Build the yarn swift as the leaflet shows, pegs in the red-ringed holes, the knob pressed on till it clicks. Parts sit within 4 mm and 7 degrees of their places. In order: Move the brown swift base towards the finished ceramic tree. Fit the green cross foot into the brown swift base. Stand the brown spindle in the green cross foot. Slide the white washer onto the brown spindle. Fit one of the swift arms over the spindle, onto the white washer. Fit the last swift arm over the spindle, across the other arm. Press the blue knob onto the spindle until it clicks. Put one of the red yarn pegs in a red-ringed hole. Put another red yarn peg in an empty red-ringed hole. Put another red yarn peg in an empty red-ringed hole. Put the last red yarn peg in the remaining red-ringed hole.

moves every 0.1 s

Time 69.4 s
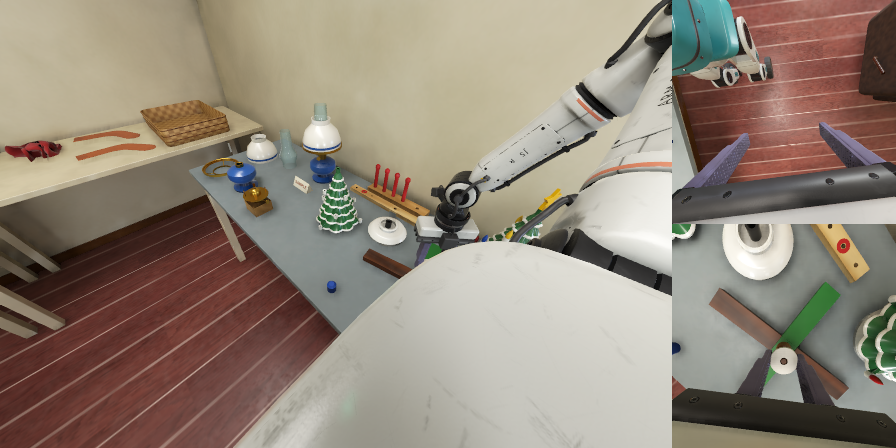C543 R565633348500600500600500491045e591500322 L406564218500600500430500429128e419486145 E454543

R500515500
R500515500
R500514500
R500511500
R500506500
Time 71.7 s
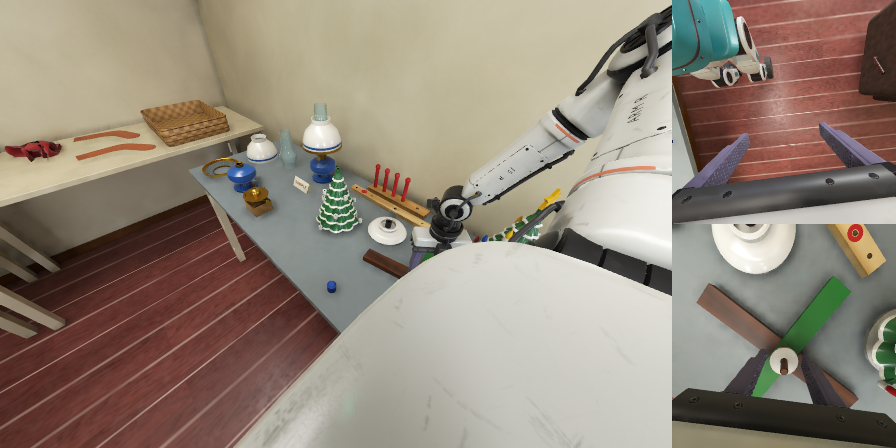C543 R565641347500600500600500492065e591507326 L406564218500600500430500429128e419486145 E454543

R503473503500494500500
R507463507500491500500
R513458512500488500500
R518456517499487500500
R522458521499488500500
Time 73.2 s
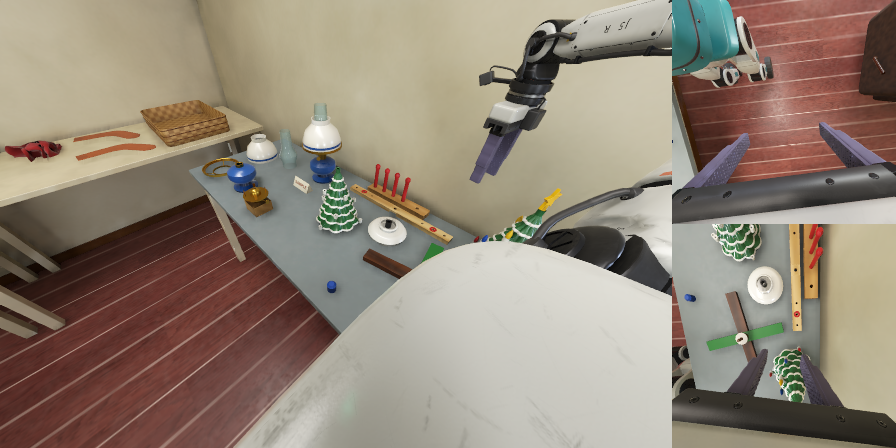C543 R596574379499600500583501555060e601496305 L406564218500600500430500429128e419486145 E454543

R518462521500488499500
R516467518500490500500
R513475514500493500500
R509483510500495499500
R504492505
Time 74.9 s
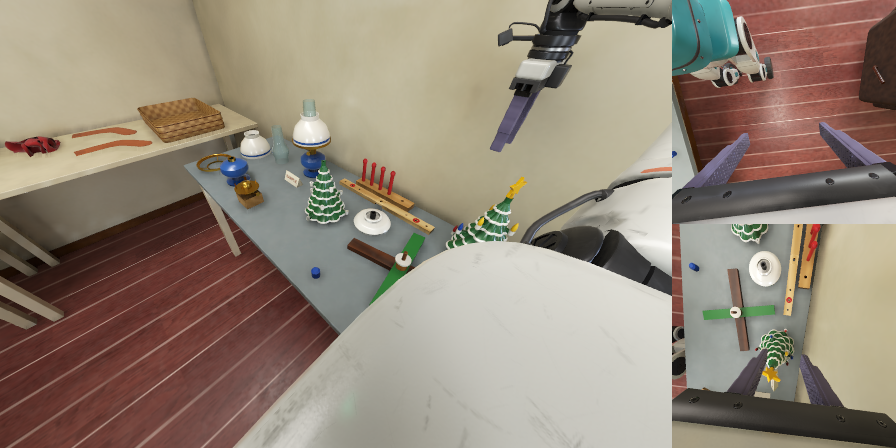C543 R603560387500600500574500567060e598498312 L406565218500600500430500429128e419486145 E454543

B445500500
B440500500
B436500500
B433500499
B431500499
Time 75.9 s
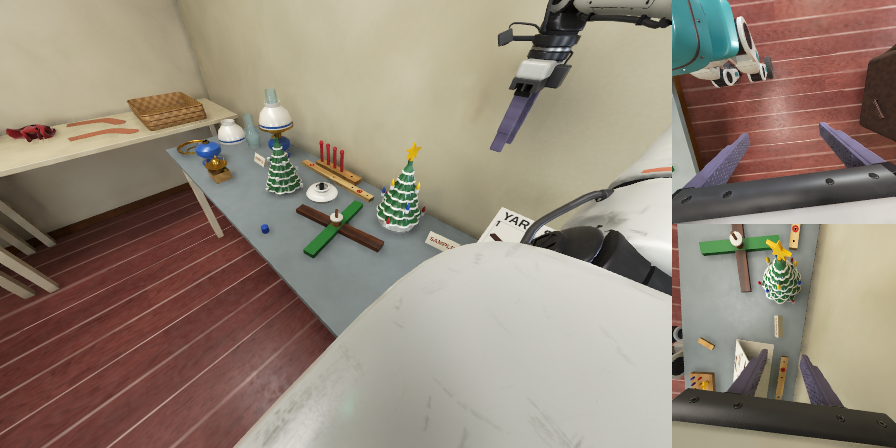C543 R603560387500600500574500567060e597498313 L406564218500600500430500429128e419486145 E454543

B434500500
B437500500
B441500500
B445500500
B450500500
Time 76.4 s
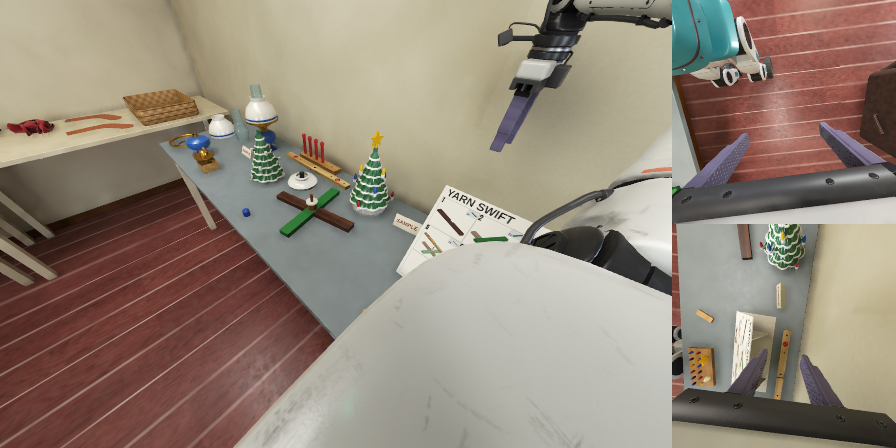C543 R603560387500600500574500567060e597498313 L406564218500600500430500429128e419486145 E454543

B456500500
B462500499
B469500499
B476500500
B483500501
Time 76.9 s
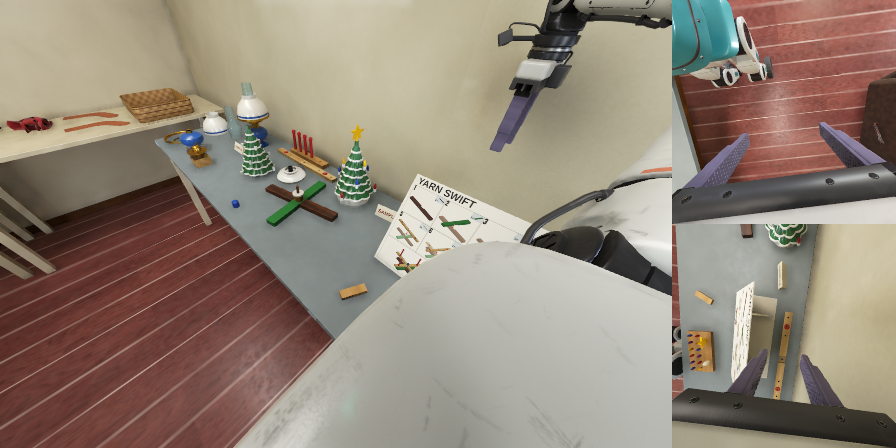C543 R603560387500600500574500567060e597498313 L406564218500600500430500429128e419486145 E454543

B490500500
hold
hold
hold
hold
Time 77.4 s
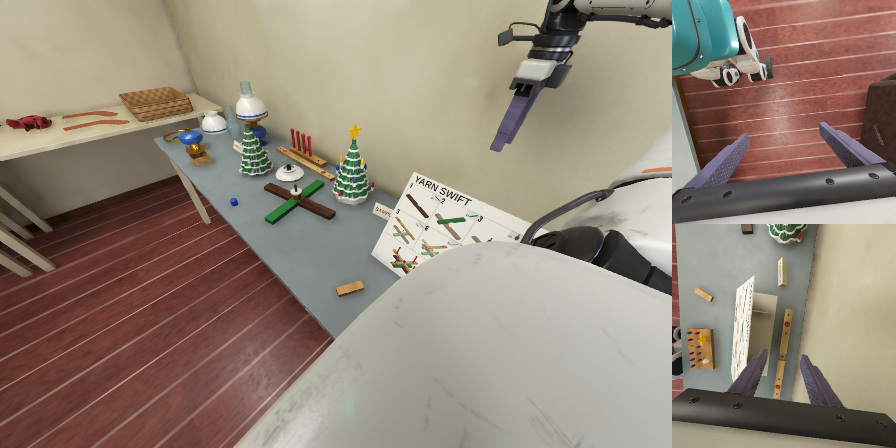C543 R603560387500600500574500567060e598498312 L406564218500600500430500429128e419486145 E454543

hold
R505510495
R511522489
R517531484
R521537481
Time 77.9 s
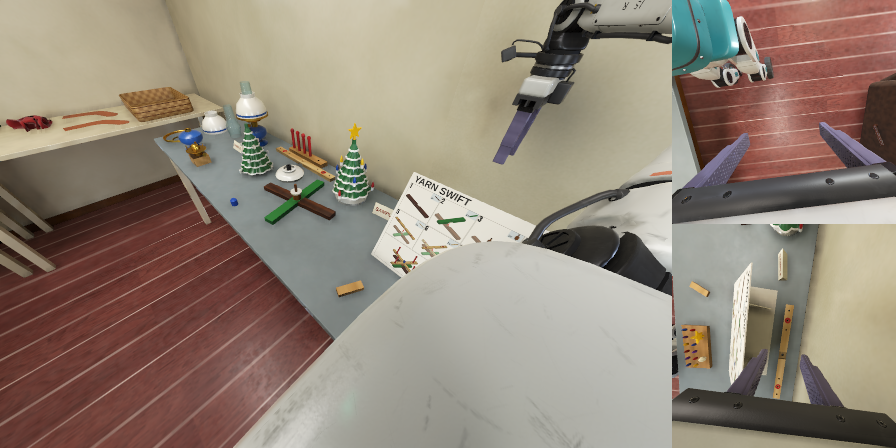C543 R607568383500600500574500567060e602499308 L406564218500600500430500429128e419486145 E454543

R522541479
R522542478
R523541478
R523541479
R522542479
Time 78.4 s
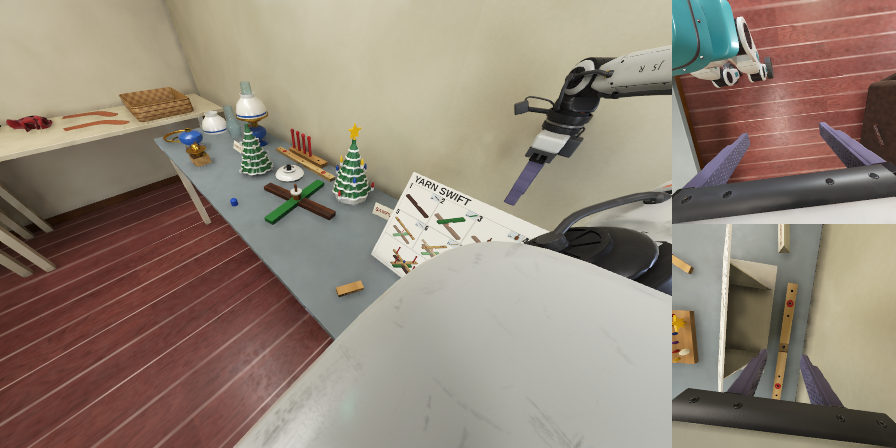C543 R619591371500600500574500567060e609504300 L406564218500600500430500429128e419486145 E454543

R521543480
R520543481
R519544482
R517546483
R515547486
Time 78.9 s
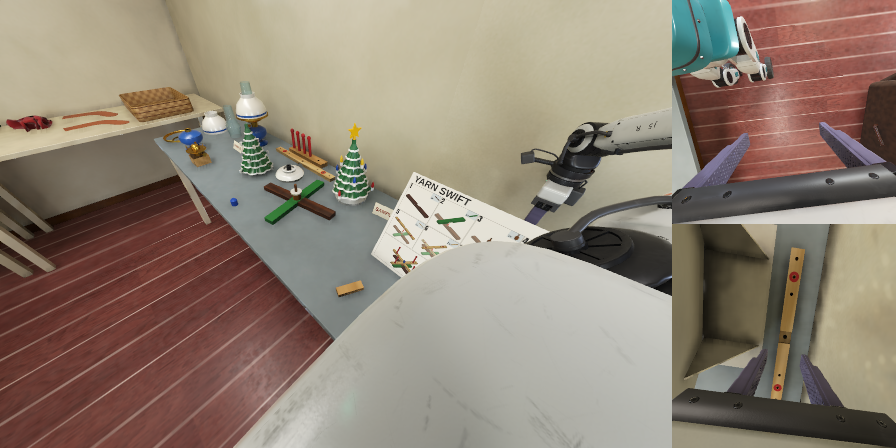C543 R630616361500600500574500567060e613511298 L406564218500600500430500429128e419486145 E454543

R512544489
R509539493
R505530496
R502521498
R501510499
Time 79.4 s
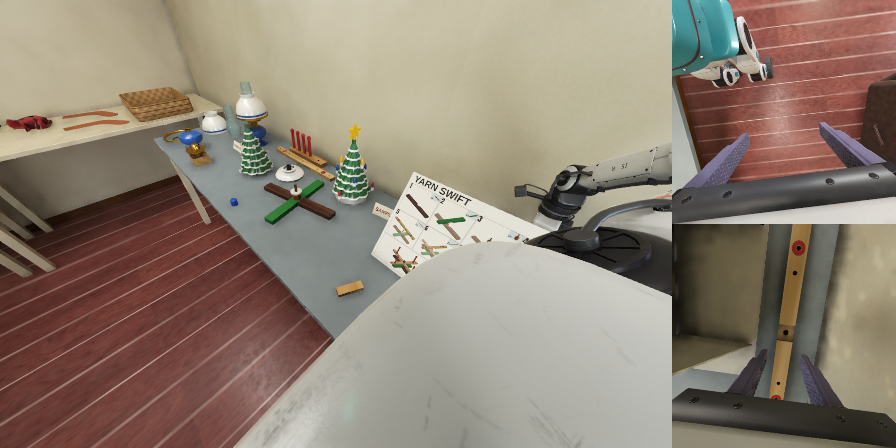C543 R634635357500600500574500567060e614520303 L406564218500600500430500429128e419486145 E454543

hold
hold
hold
R500500500
R500506500
R500515499
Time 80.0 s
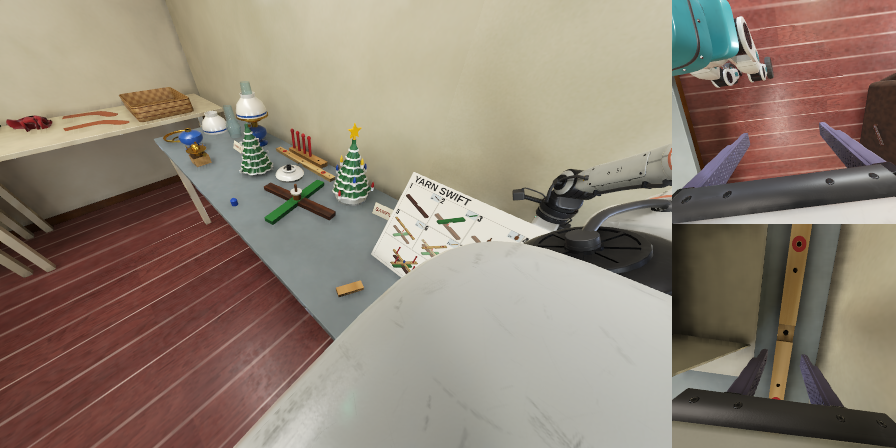C543 R634637357500600500574500567060e614520304 L406564218500600500430500429128e419486145 E454543

R500524499
R500529499
R500527500e499519509
R500520500
R500512500
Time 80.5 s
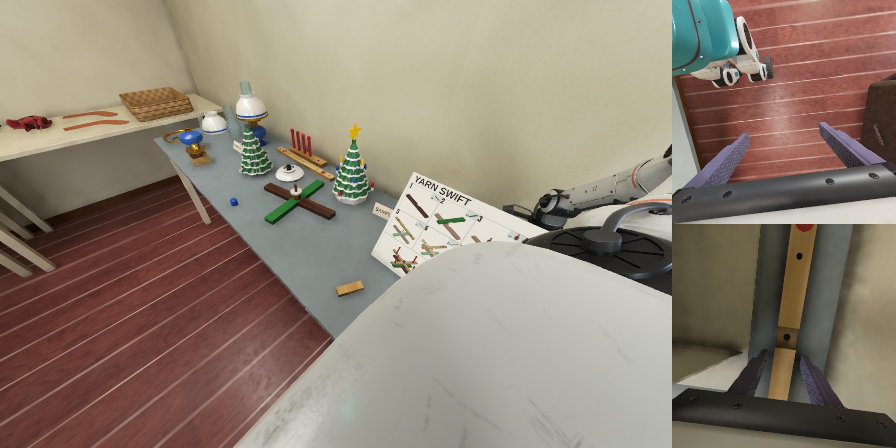C543 R634650357500600500574500567060e613529308 L406564218500600500430500429128e419486145 E454543

R500505500
hold
R500500500
R500500500500499500460
R500500500500500500460
R500500500500500500460
hold
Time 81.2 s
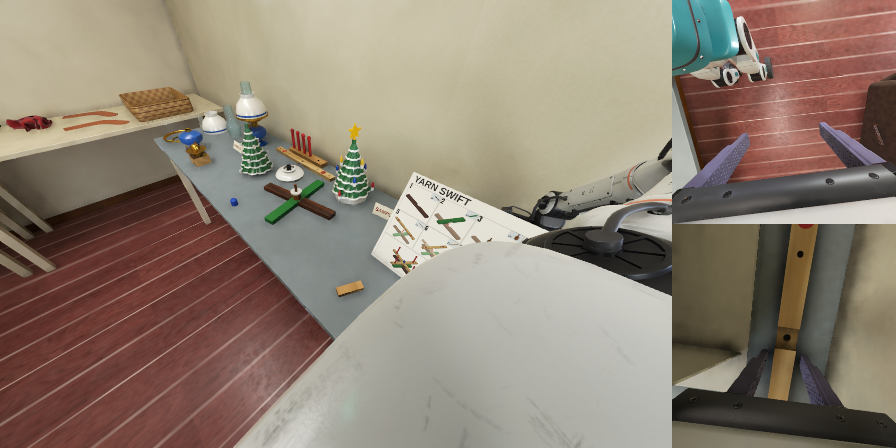C543 R634651357500600500574500567055e613530309 L406564218500600500430500429128e419486145 E454543

hold
R500500500500500500460
R500500500500500500490
R500500500500500500490
R500500500500500500490
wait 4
R499488501
R498474502
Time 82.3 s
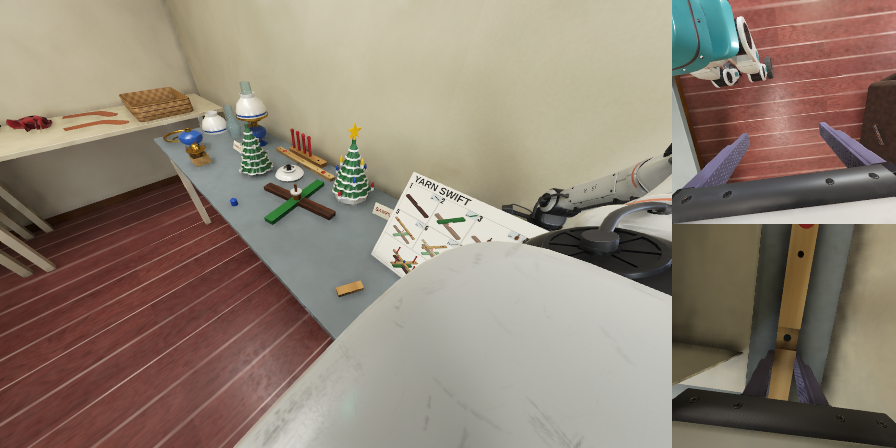C543 R633647357500600500574500567035e613528308 L406564218500600500430500429128e419486145 E454543

R498461502
R497453503
R497449503
R496449503
R496449503
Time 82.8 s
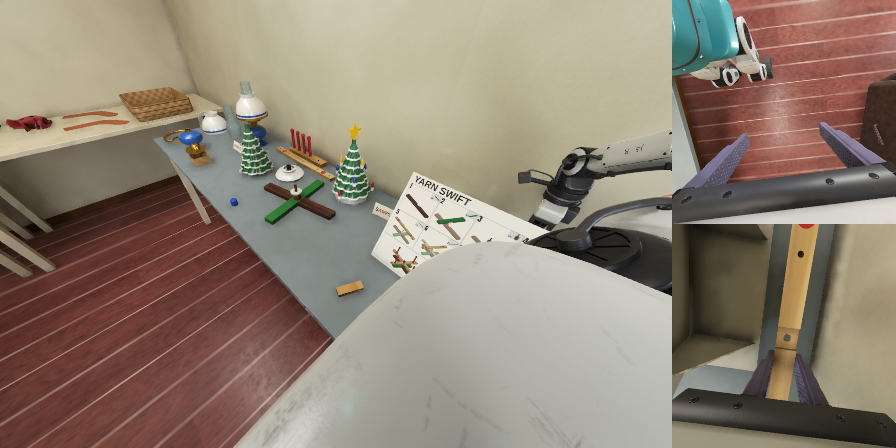C543 R632622359501600500574500568035e614514300 L406564218500600500430500429128e419486145 E454543

R496449504
R496450504
R494450503e497483486
R491450502
R487451500
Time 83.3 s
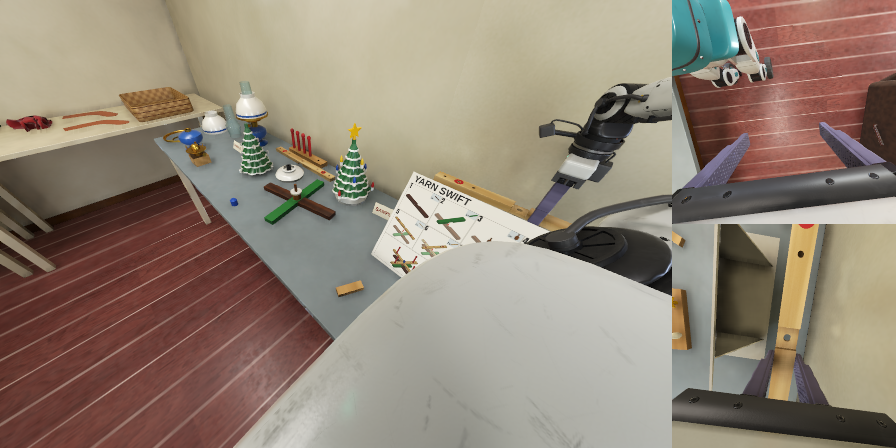C543 R628594360501600500574500567035e611503292 L406564218500600500430500429128e419486145 E454543

R479455498
R472459496
R465465493
R459472491
R455481489e500494483
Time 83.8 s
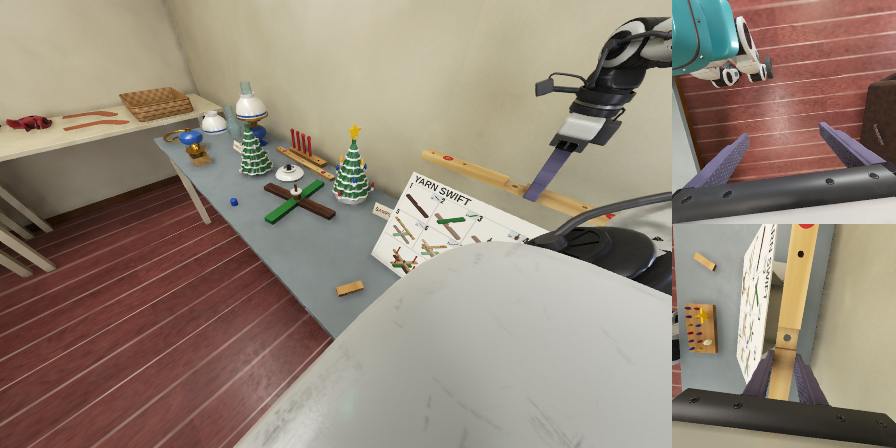C543 R610575357501600500574499567035e606491285 L406564218500600500430500429128e419486145 E454543

R454487487e510509483
R457493488e513515488
R462496489e512516494
R470498492e511516498
R479499495e509515500
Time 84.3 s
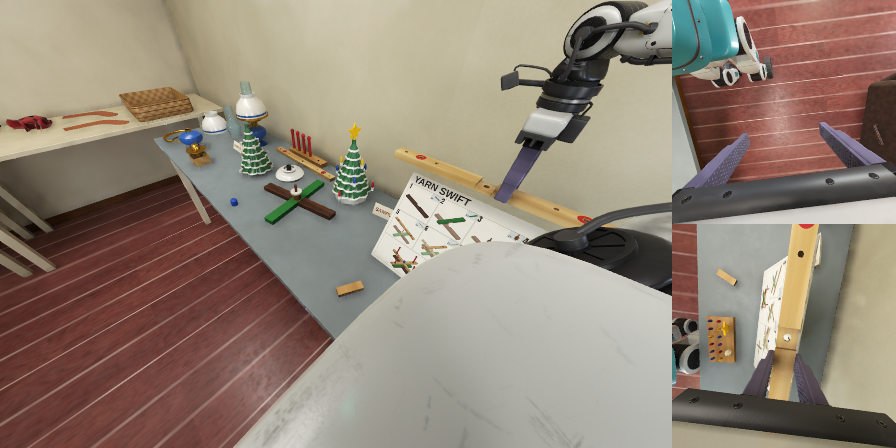C543 R590572351501600500574500567035e611497280 L406565218500600500430500429128e419486145 E454543

R489499497e505509500
hold
hold
hold
B502500500
B506500500
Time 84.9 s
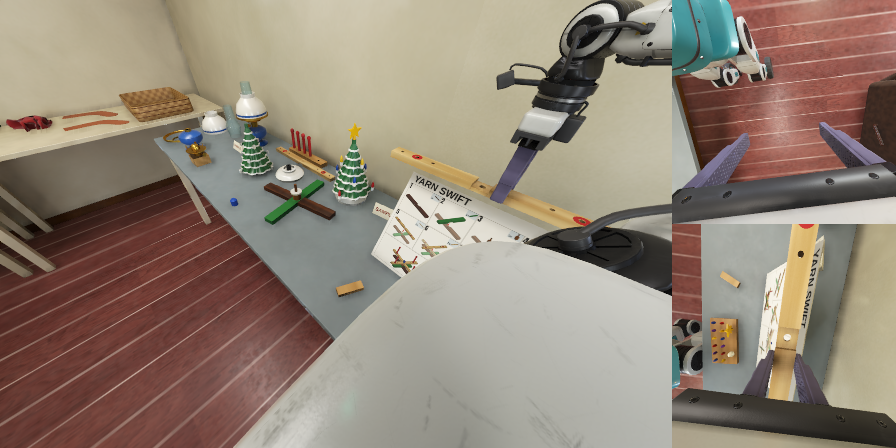C543 R589572351500600500574500567035e612499280 L406564218500600500430500429128e419486145 E454543

B512500500
R499500501 B519500500
B525500500
B531500500
B536500500
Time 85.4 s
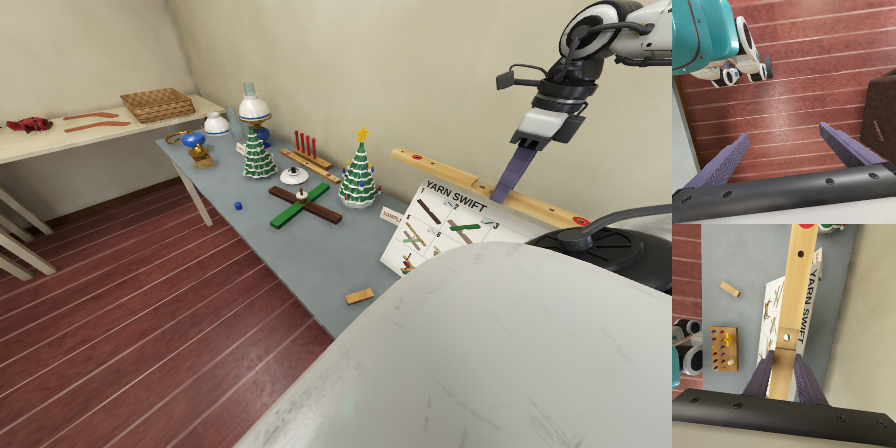C543 R589572351500600500574500567035e612499280 L406564218500600500430500429128e419486145 E454543

B542500500
B547500501
B551500501
B556500500
B560500500
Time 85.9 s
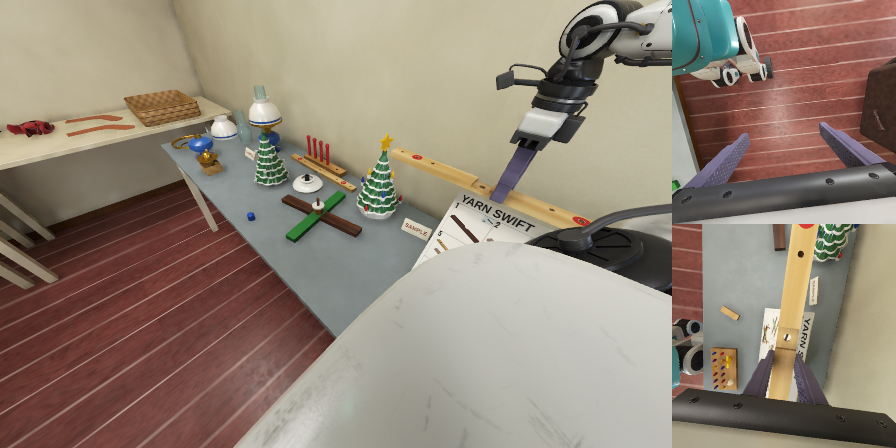C543 R589572351500600500574500567035e612499280 L406564218500600500430500429128e419486145 E454543

B563500500
B566500500
B568500500
B570500501
B572500501
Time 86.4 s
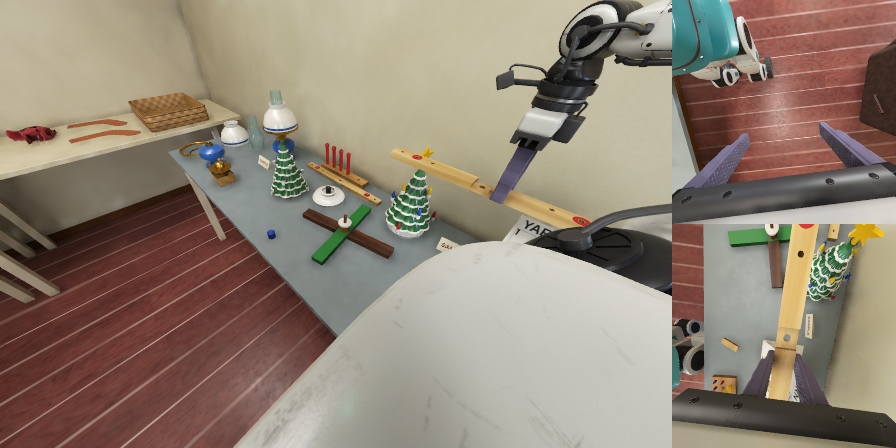C543 R589572351500600500574500567035e612499280 L406564218500600500430500429128e419486145 E454543

B573500500
B573500500
B573500500
B572500501
B570500501
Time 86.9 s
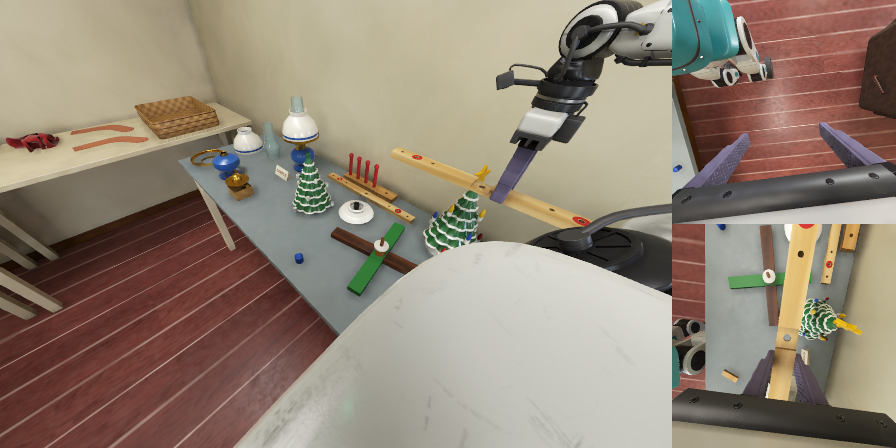C543 R589572351500600499574500567035e609499283 L406564218500600500430500429128e416486148 E454543

B568500500
B566500500
B563500500
B560500500
B556500500
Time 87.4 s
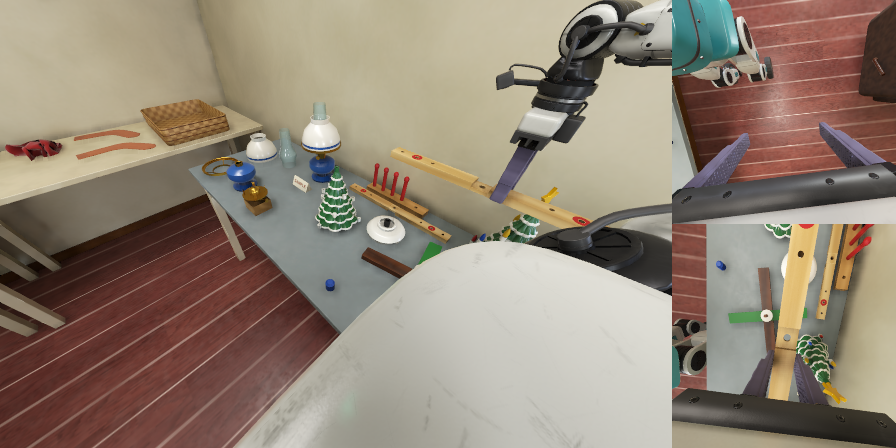C543 R589572351500600499574500567035e612499280 L406564218500600500430500429128e419486145 E454543

B551500501
B546500501
R501499499501500501500 B541500500
B536500500
B531500500
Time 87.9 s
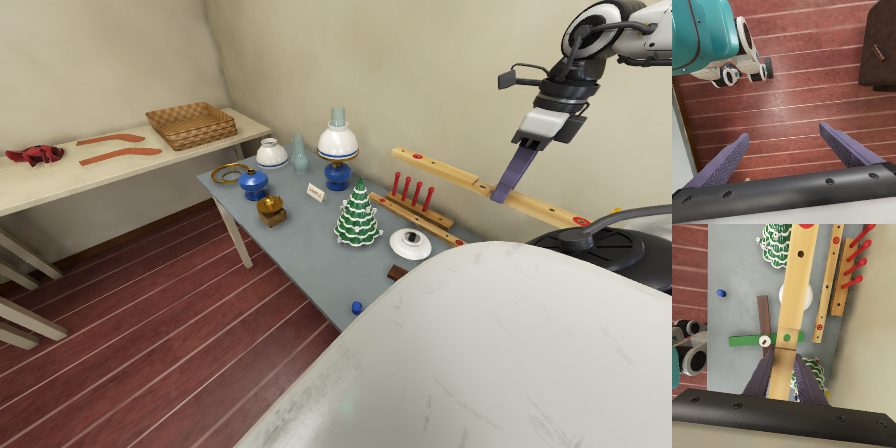C543 R589572351500600500574500567035e612499279 L406564218500600500430500429128e419486145 E454543

B525500500
R500499500 B518500500
B512500500
hold
B503500495
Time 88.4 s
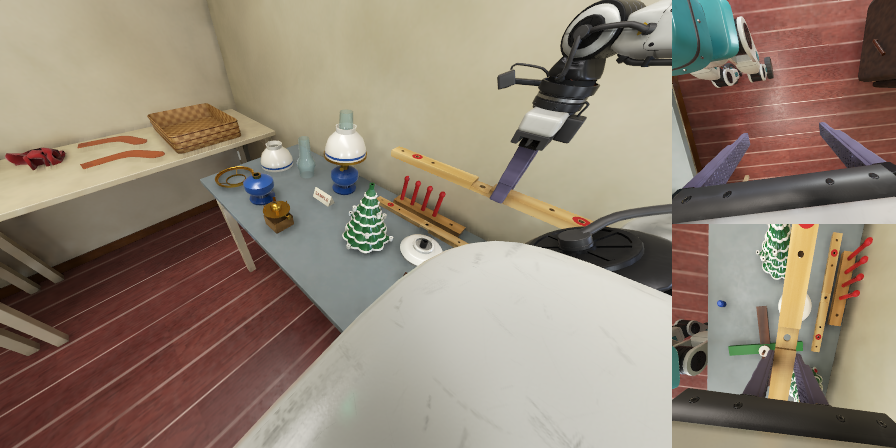C543 R589572351500600500574500567035e612499279 L406564218500600500430500429128e419486145 E454543

B505500483
B509500468
R500500500 L499501502 B514500454
B517499442
R501500500 L500500501 B520499434
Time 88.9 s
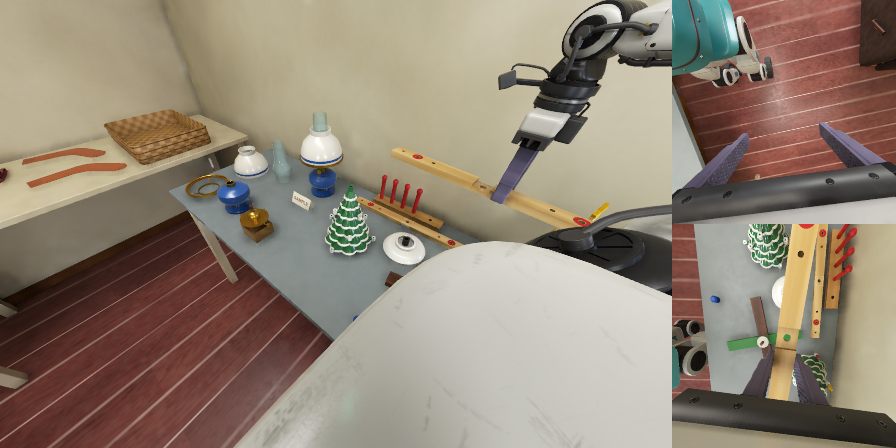C543 R589572351500600500574500567035e612499279 L406565219500600500430500429128e419486146 E454543

B521499430
R500499500500501500500 B521499430
R500499500 B520498432
B518498439
B515499448
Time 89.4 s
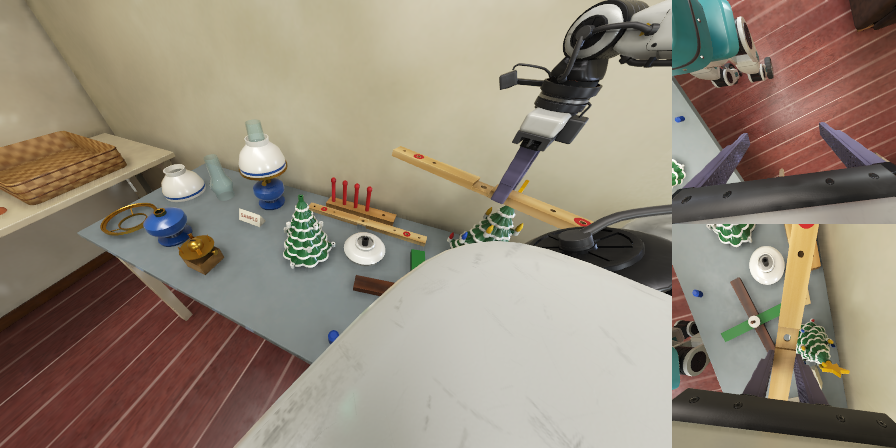C543 R589572351500600500574500567035e613499278 L406564219500600500430500429128e417485148 E454543

R499499500 B511500461
B507500475
R499499499500499499500 B503500490
R499500500 L500500498
hold
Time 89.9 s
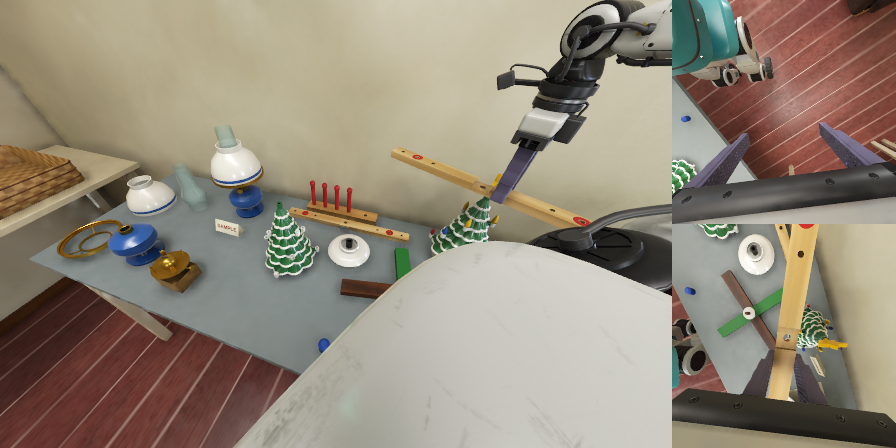C543 R589572351500600500574500567035e612499280 L406564218500600500430500429128e419486145 E454543

hold
hold
hold
R494509498500496500500e505510502
R487520496500491500500e509519505
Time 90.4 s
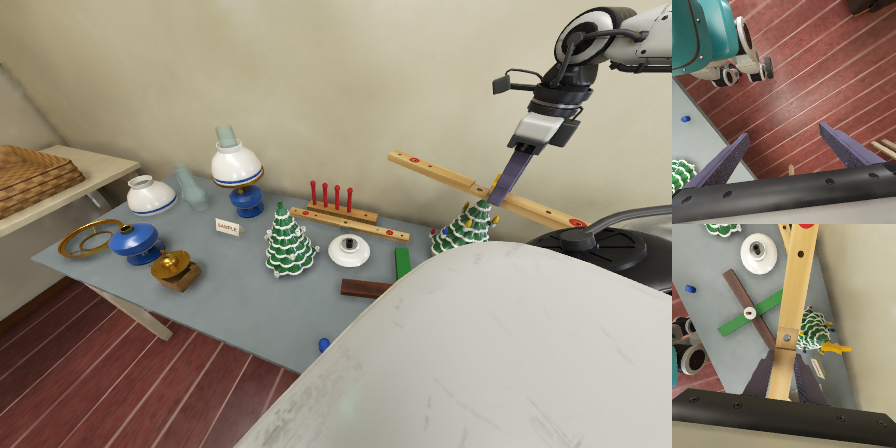C543 R587575350501600500571500571035e613500280 L406564218500600500430500429128e419486145 E454543

R481530495500487500500e508518507
R477536494500485501500
R475540493500484501500
R474541493501483500500
R474540493501483500500
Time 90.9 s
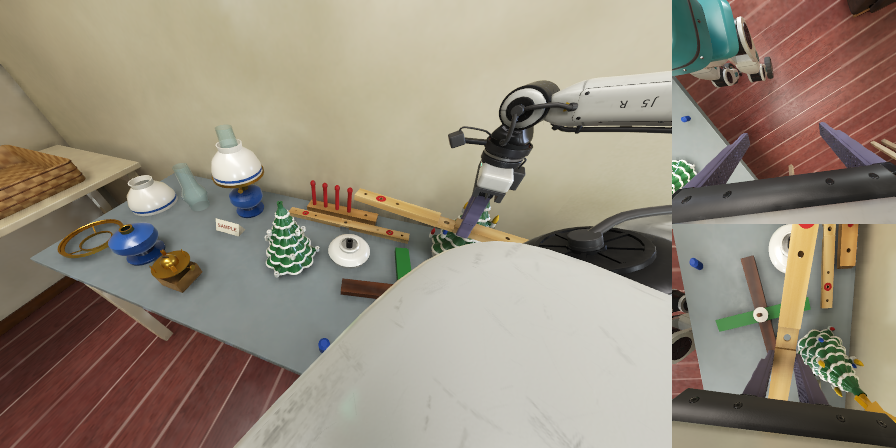C543 R574596347501600500547499588035e615508286 L406564218500600500430500429128e419486145 E454543

R474540493500483501500
R475541493500483501500
R478541494500484501500
R483538495500485501500
R488534496500487500500
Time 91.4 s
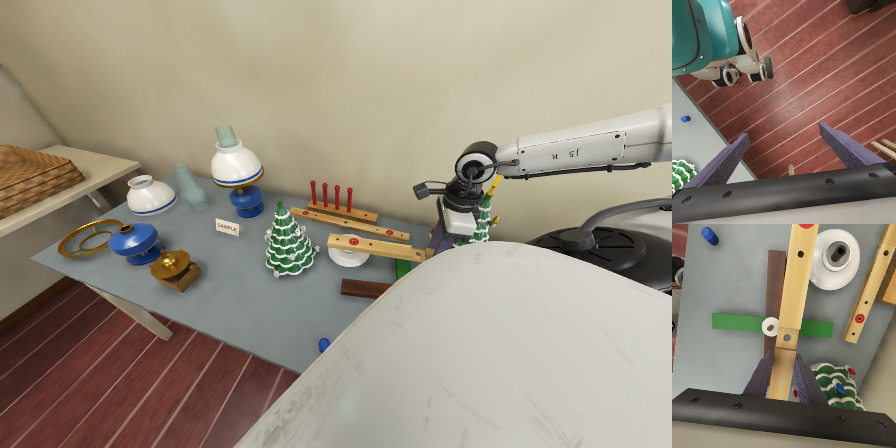C543 R563618344500600500518500598035e613513300 L406564218500600500430500429128e419486145 E454543

R494526498500492500500
R498518499
R500508500
R501502500
hold
hold
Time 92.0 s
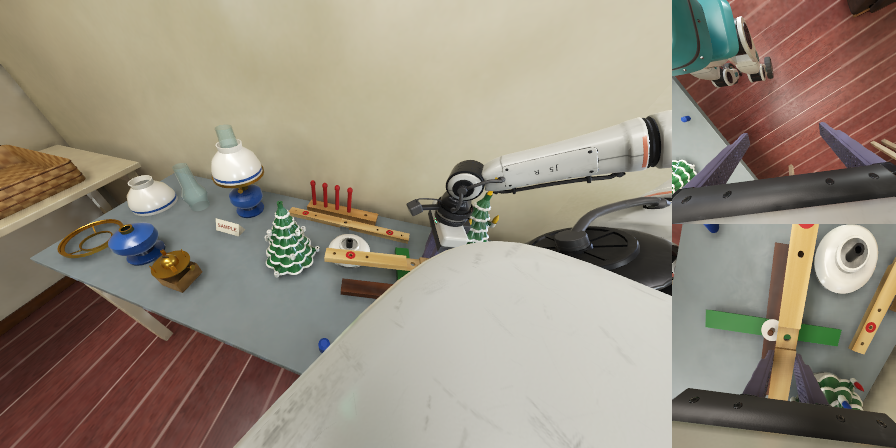C543 R562625343500600500514500599035e611516305 L406564218500600500430500429128e419486145 E454543

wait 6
R500499499
hold
hold
hold
R498500491
R497501483
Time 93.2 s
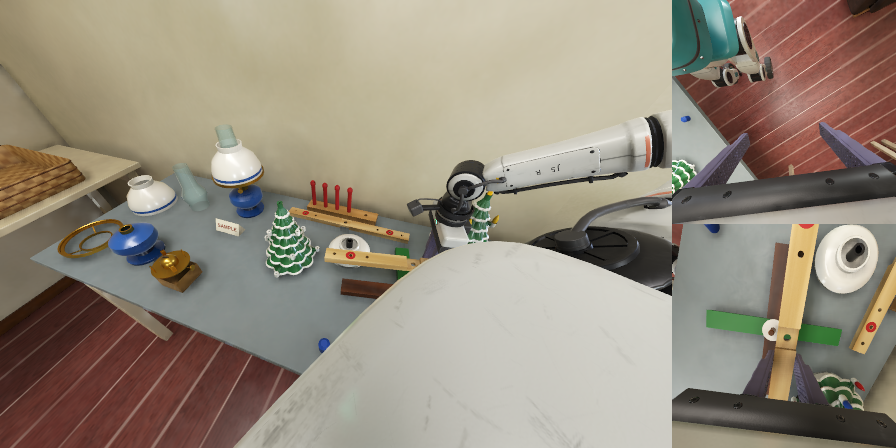C543 R562625342500600500514500599035e612515305 L406564218500600500430500429128e419486145 E454543

R497503481
R497504484
R498505491
R500505497
R500505499
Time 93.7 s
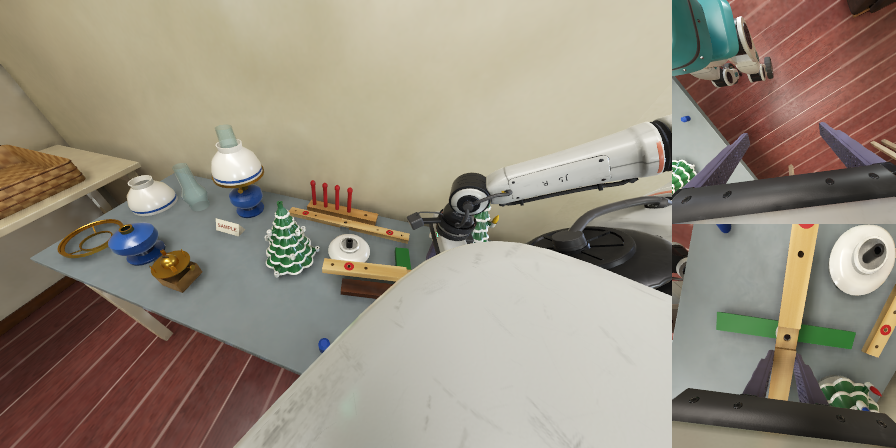C543 R560627335500600500514500599035e612514304 L406564218500600500430500429128e419486145 E454543

R500504500
R500503500
R500502500
hold
R499500500
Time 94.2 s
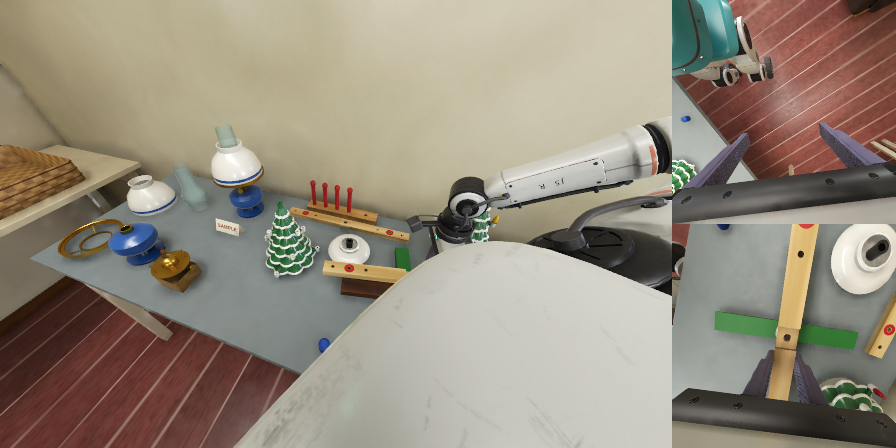C543 R561629335500600500514500599035e611515305 L406564218500600500430500429128e419486145 E454543

hold
hold
R500505500
R500510500
R500512500
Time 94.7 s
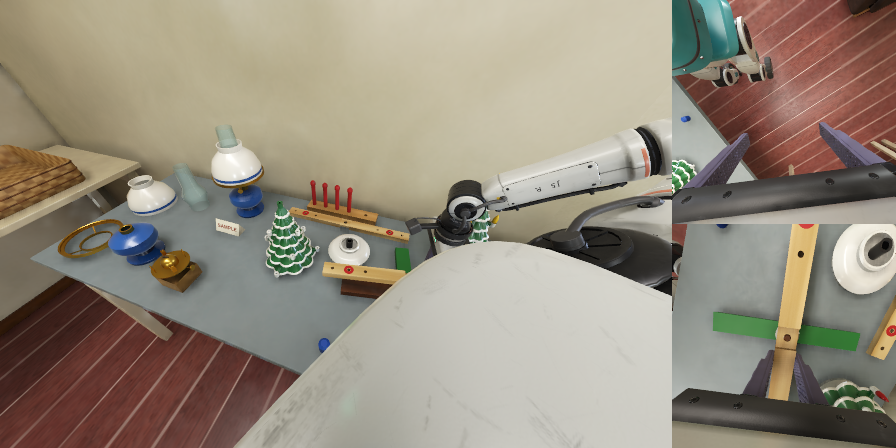C543 R560631335500600500514500599035e611516307 L406564218500600500430500429128e419486145 E454543

R500511500
R500510500
R500508500
R500505500
hold
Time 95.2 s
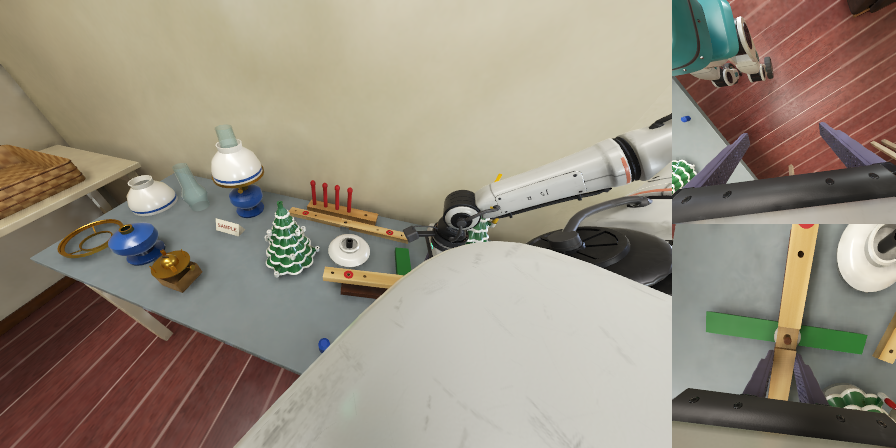C543 R560636335500600500514500599035e610518310 L406564218500600500430500429128e419486145 E454543

hold
hold
R500500500500500500520
hold
hold
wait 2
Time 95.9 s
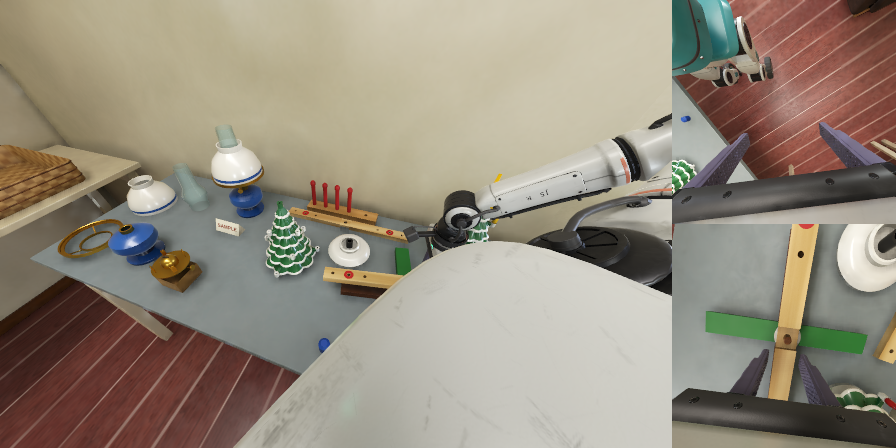C543 R561636335500600500514500599055e610518310 L406564218500600500430500429128e419486145 E454543

hold
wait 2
R498487503
R495475508500501500487
R488472520500502500500
R482474531500503500500
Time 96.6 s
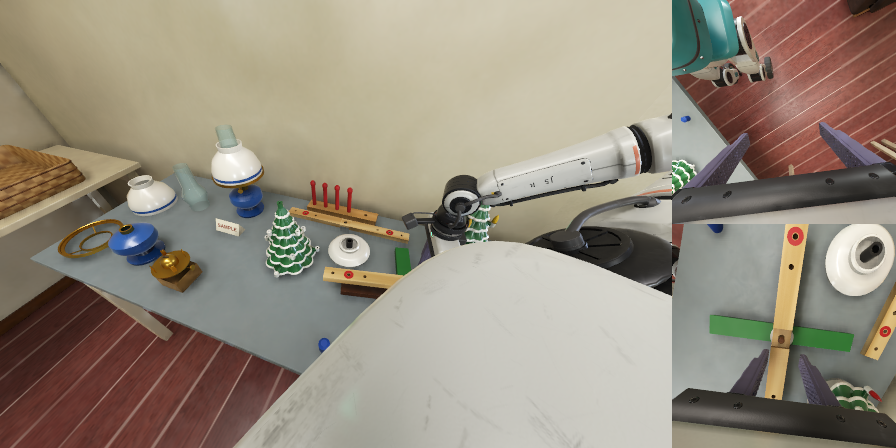C543 R558628340500600500515500599055e610517309 L406564218500600500430500429128e419486145 E454543

R477481540500503500500
R475489544500503500500
R474496546500503500500
R474499546501503500500
R473501546501503500500
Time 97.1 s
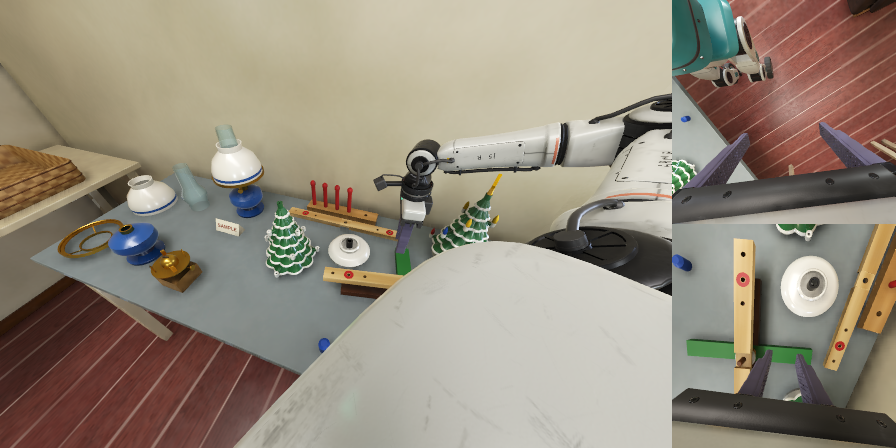C543 R545622363500600499521501598042e603530323 L406564218500600500430500429128e419486145 E454543

R473502546501503500500
R474503546501503500500
R475503546501503500500
R475505546501503500500e461523524
R474509546501503500500e456521522
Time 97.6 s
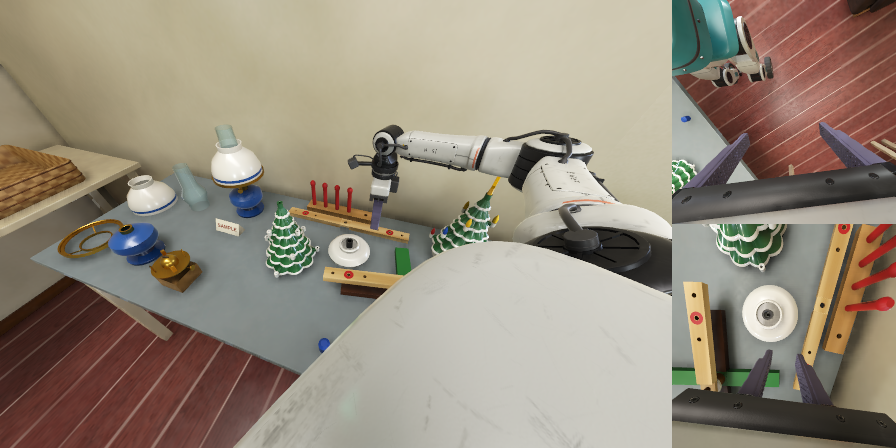C543 R531624388500600498527502596042e585547337 L406564218500600500430500429128e419486145 E454543

R475513546502503499500
R478521541502503499500
R482527534502503500500
R487531525502502500500
R494528515502502499500
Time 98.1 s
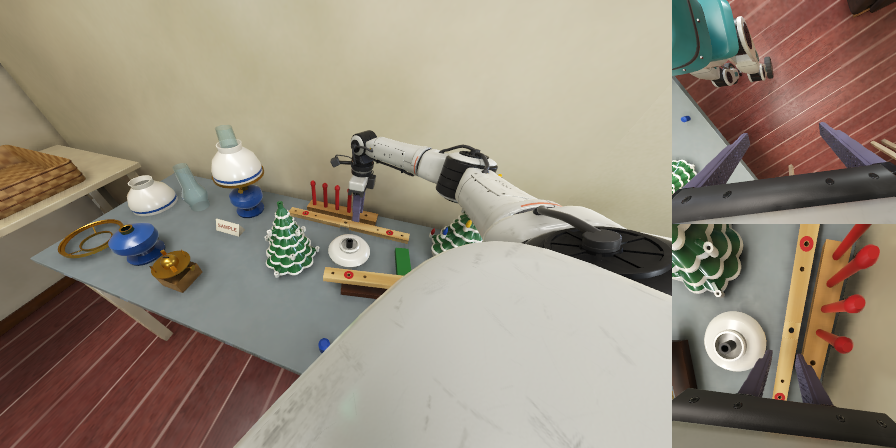C543 R519636407499600498532502595042e559557345 L406565218500600500430500429128e419486145 E454543

R498521508
R501512503
hold
hold
hold
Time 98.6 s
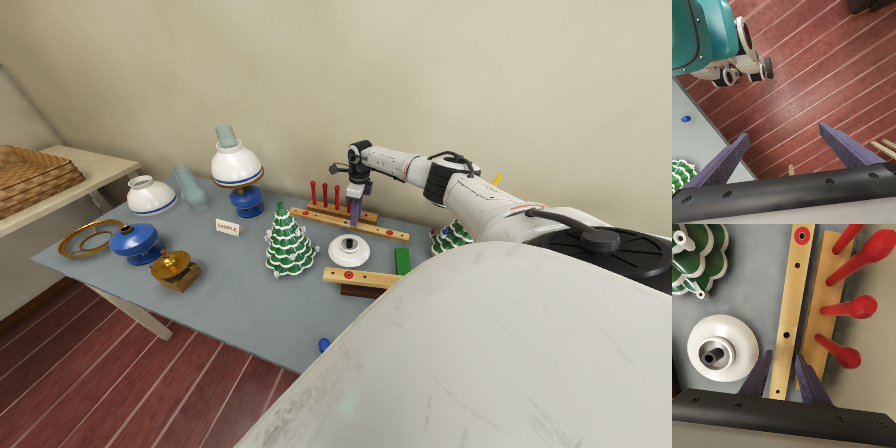C543 R519642409500600500533500594042e555560345 L406564218500600500430500429128e419486145 E454543

R500500501
hold
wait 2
R500506499
R500512498
R500515498
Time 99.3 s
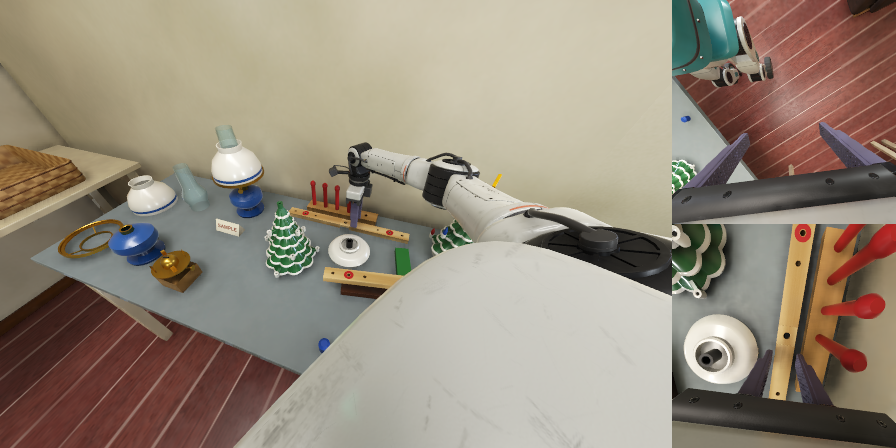C543 R519644409500600500533500594042e555561345 L406564218500600500430500429128e419486145 E454543

R500514500
R500514500
R500512500
R500507500
hold
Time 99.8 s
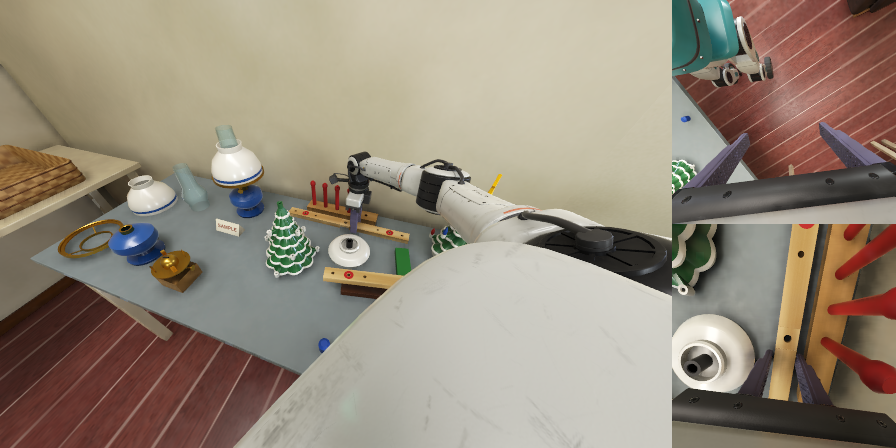C543 R519651408500600500533500594042e552563344 L406564218500600500430500429128e419486145 E454543

hold
R500500500500500500460
R500500500500500500460
R500500500500500500460
R500500500500500500462
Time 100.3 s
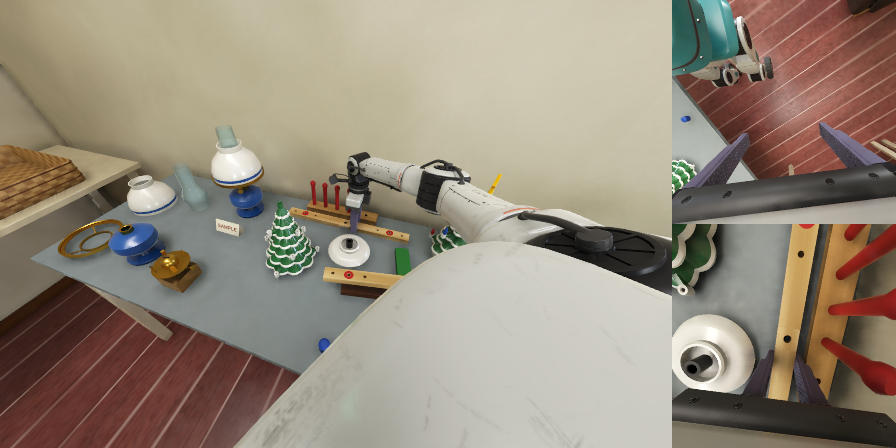C543 R519651408500600500533500594035e552563344 L406564218500600500430500429128e419486145 E454543

hold
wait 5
R500487500
R501472499
R503458498
R507451496
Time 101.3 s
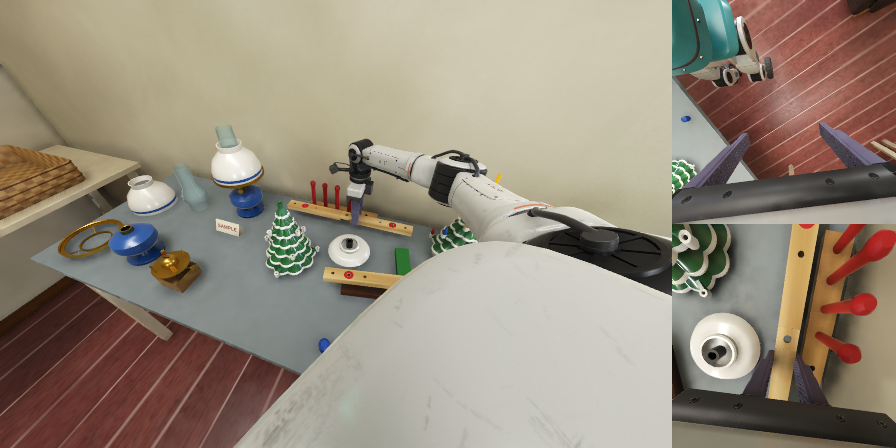C543 R520638408501600500533499594035e558559345 L406564218500600500430500429128e419486145 E454543

R511449495
R516450494
R520453493499498501500
R522457492500495501500
R522466492500490500500
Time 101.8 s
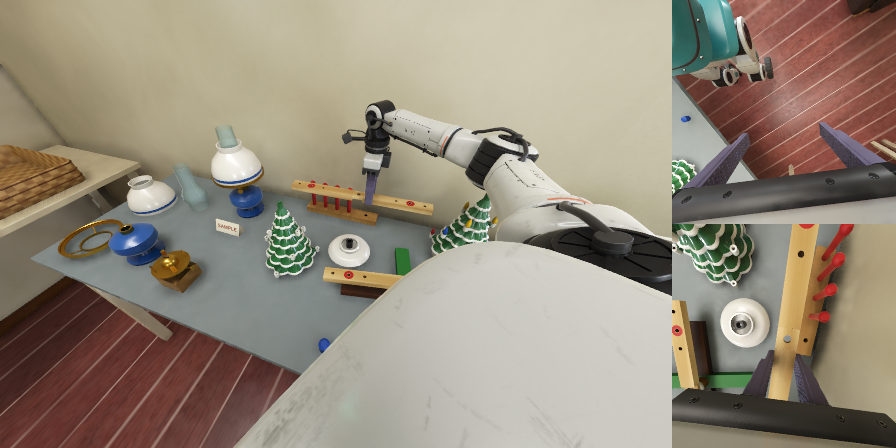C543 R530612404500600501528499596035e572549343 L406564218500600500430500429128e419486145 E454543

R520473493499485500500
R519478493499482500500
R519479491500482500500
R518481487500482500500
R518484483500482500500
